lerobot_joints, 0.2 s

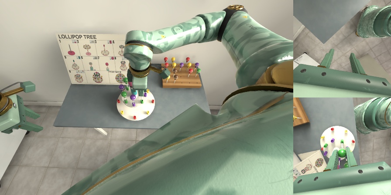R joints 81 47 -89 130 -138 108 -7, 345 -170 225, 1 0 -100, -82 57 -1, 24. L joints 103 47 -111 111 116 -88 0, 432 219 233, 0 0 -100, -100 -2 0, 48. Torso joints 397. Base. Head -33 60. Camera 103 -37 637, 42 -28 -86, -55 -83 0
{"right_j1.pos": 80.9, "right_j2.pos": 47.4, "right_j3.pos": -88.6, "right_j4.pos": 129.8, "right_j5.pos": -137.9, "right_j6.pos": 108.0, "right_j7.pos": -7.4, "right_grip.pos": 21, "left_j1.pos": 103.0, "left_j2.pos": 47.3, "left_j3.pos": -111.2, "left_j4.pos": 111.0, "left_j5.pos": 116.0, "left_j6.pos": -87.9, "left_j7.pos": -0.5, "left_grip.pos": 44, "t1.pos": 396.8, "forward.pos": 0.0, "left.pos": 0.0, "turn_left.pos": 0.0, "pan.pos": -33.4, "tilt.pos": 59.6}

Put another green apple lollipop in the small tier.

{"right_j1.pos": 80.1, "right_j2.pos": 47.5, "right_j3.pos": -88.7, "right_j4.pos": 129.1, "right_j5.pos": -137.9, "right_j6.pos": 107.2, "right_j7.pos": -7.7, "right_grip.pos": 0, "left_j1.pos": 103.0, "left_j2.pos": 47.3, "left_j3.pos": -111.2, "left_j4.pos": 111.0, "left_j5.pos": 116.0, "left_j6.pos": -87.9, "left_j7.pos": -0.5, "left_grip.pos": 44, "t1.pos": 396.8, "forward.pos": 0.0, "left.pos": -0.1, "turn_left.pos": 0.0, "pan.pos": -33.2, "tilt.pos": 59.7}
